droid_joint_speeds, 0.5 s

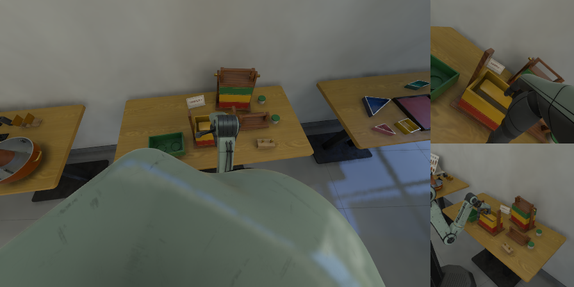R joints -42 5 141 5 -109 -5, 360 305 931, 0 -1 -100, 64 77 -1, 81, tips 20 -12 148, 20 123 149, 8 53 90, -14 48 80. Torso joints 589. Head 43 63. Camera 77 44 1550, 34 31 -89, 68 -73 0

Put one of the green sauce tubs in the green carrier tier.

[0.71, -0.03, 0.00, 0.43, -0.05, -0.41, 0.50, 0.001, 0.022, 0.001, 0.002, -0.037, 0.001, 0.000, 0.000, 0.000, 0.000, 0.000, 0.000, 0.000, 0.00, 0.00]
